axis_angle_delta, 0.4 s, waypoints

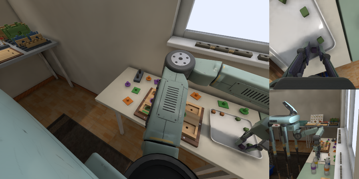R 591 -275 30, 0 0 -100, -41 -91 0, 25. Base. Camera 224 43 514, 58 37 -73, 54 -84 0

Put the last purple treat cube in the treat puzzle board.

position: -0.1 0.1 -0.3; rotation: 0.03 0.02 1.00 0.5; gripper: 1.4
base: 0.0 0.0 0.0
